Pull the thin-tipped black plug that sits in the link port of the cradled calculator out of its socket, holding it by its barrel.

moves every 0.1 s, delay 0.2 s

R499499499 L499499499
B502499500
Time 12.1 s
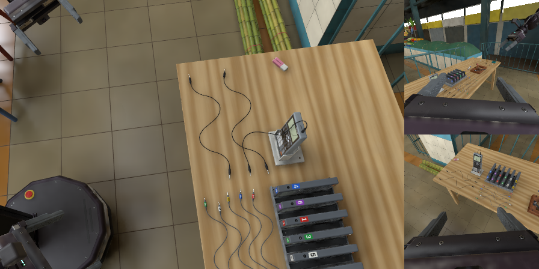C570 R444667259553573543566497425110e371636167 L418668372567507426425509434110e308700404

B508498500
B515496500
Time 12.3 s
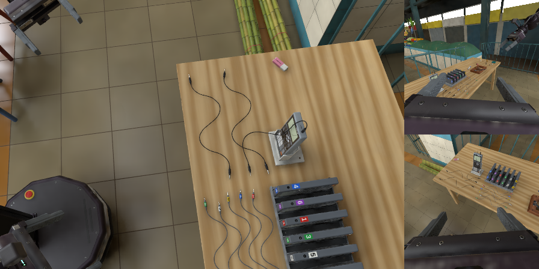C570 R444667259553573543566497425110e371636167 L418668372567507426425509434110e308700404

L502501500 B523493500
B530491500
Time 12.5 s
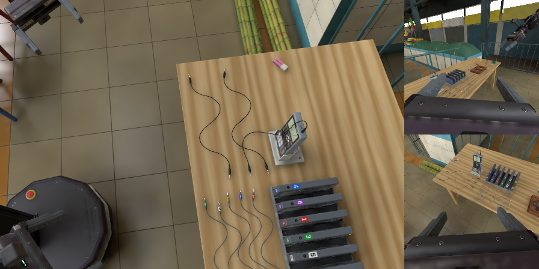C570 R446666259553573543566497425110e374636167 L421667371567507426426509434110e312699404

B537489500
R501501499 B542487500
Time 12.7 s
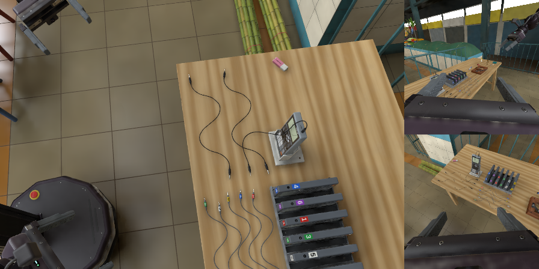C570 R453666259553573543566497425110e381636167 L428668371567507426426509434110e318699403

B546486500
B549485500
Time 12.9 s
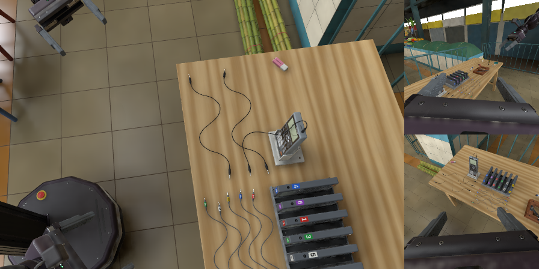C570 R463667258553573543566497425110e391636166 L438668371567507426426509434110e328699403

B552485501
B554484501
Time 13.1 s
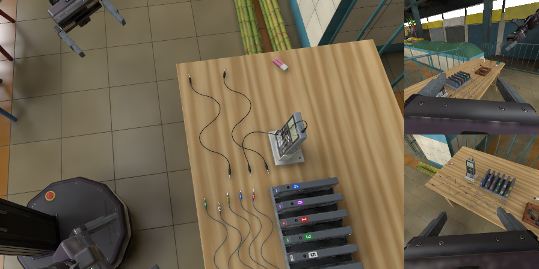C570 R475667257553573543566497425110e402636165 L449668370567507426425509434110e339699402

B554484500
B553484500
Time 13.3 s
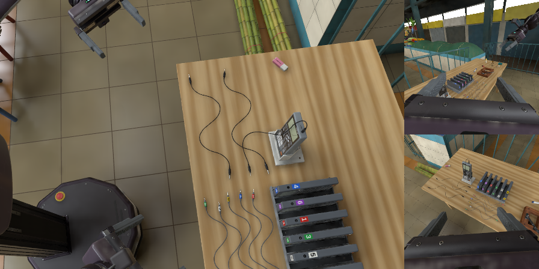C570 R487667257552573544566497425110e415636165 L462668369567507426426509434110e352699401

B552485500
B549485500
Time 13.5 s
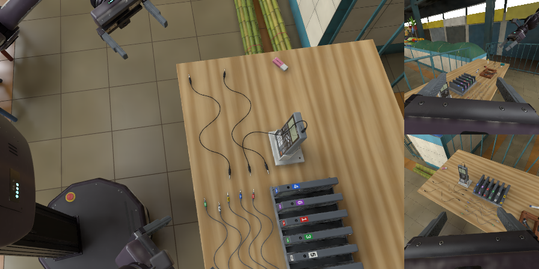C570 R500667256552573543566497425110e427636164 L475668368567507426426509434110e364700400

B545486500
B540488500
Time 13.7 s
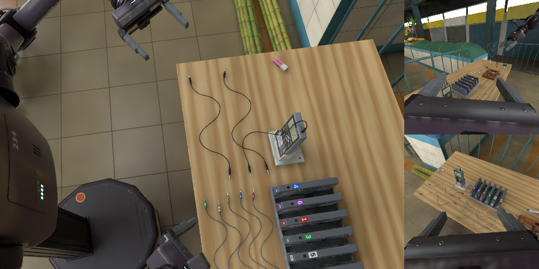C570 R512667255552573544566497425110e439636163 L486668367567507426426509434110e376700399

B535490500
B529492500
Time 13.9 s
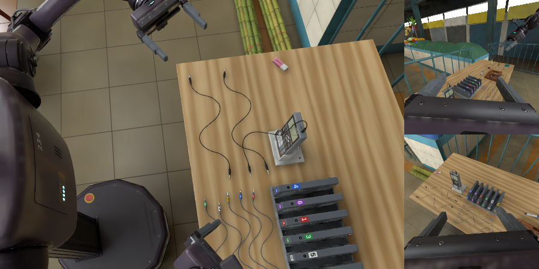C570 R522667254552573544566497425110e448636162 L496668367567507426426509434110e385700399

B522494500
B514496500
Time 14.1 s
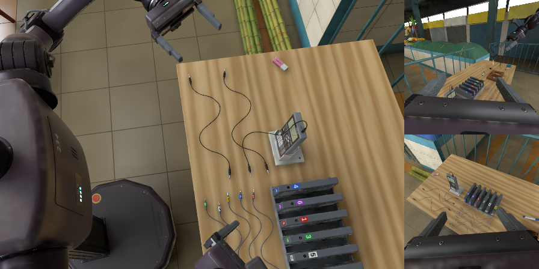C570 R529667254552573544566497425110e455636162 L503668366567507426426509434110e392700398

B506498500
hold
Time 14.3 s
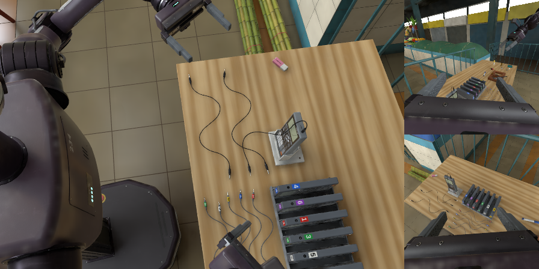C570 R532667254552573544566497425110e459636162 L507668366567507426426509434110e396700398

hold
hold
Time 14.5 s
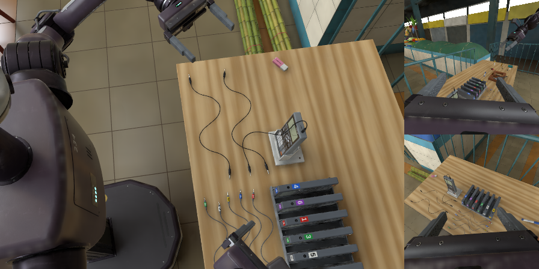C570 R532667254552573544566497425110e459637162 L507668366567507426426509434110e396700398

hold
L502500500
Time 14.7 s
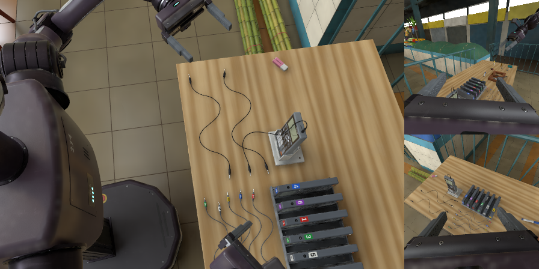C570 R531666254553573544566497425110e459636162 L506668366567507426426509434110e396700398

hold
hold
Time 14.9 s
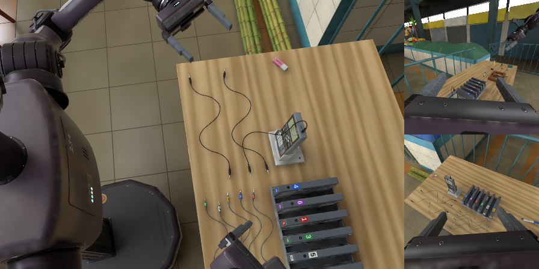C570 R532667254552573544566497425110e459636162 L507668366567507426426509434110e396699398

hold
hold
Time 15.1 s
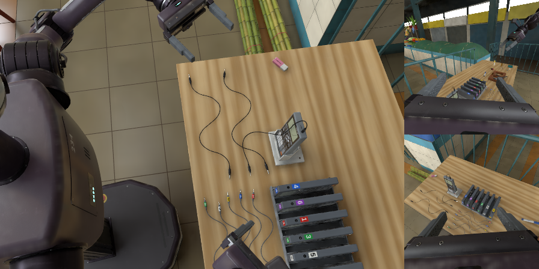C570 R532667254552573543566497425110e459636162 L507668366567507426426509434110e396700398

L503503495500499501460
L509508491500497502460
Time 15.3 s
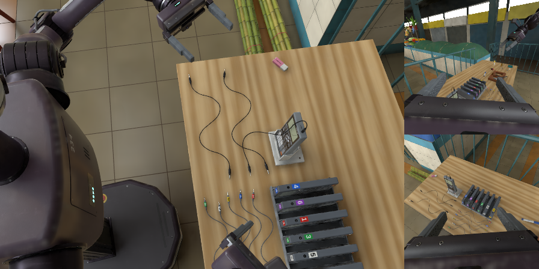C570 R532667254552573544566497425110e459636162 L506668366567507426426509434110e396700398

L515514485501493503460
L519520479501490505500
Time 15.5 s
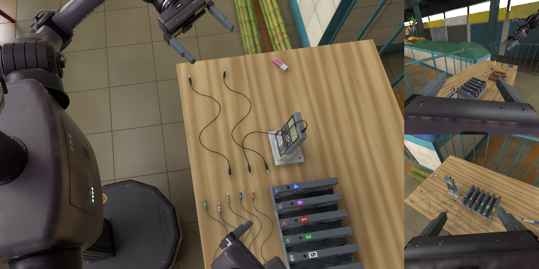C570 R532667254552573544566497425110e459636162 L508670364568508427427508432110e397700398

L522523477501487506500
L523523478501485507460
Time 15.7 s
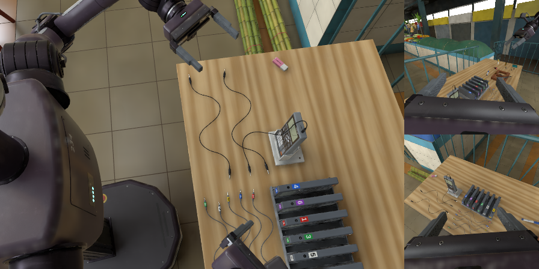C570 R532667254552573543566497425110e459636162 L513674360573511432432506427095e397702396

L522522480501485508460
L521522482501485508460
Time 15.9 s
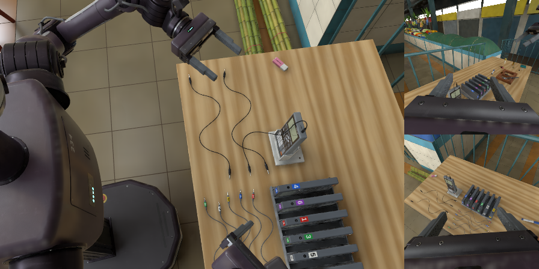C570 R532667254552573543566497425110e459636162 L519679355579516441440503420066e398704394

L520521484501484507468
L519520485501484507500e518511492
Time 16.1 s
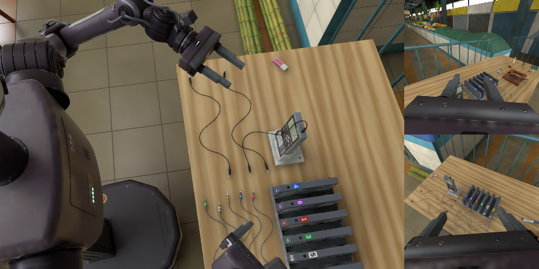C570 R532667254552573544566497425110e459636162 L524684351584521450449500414037e400706394

L519520485501484508500e524513490
L519520486501485508500e527514487
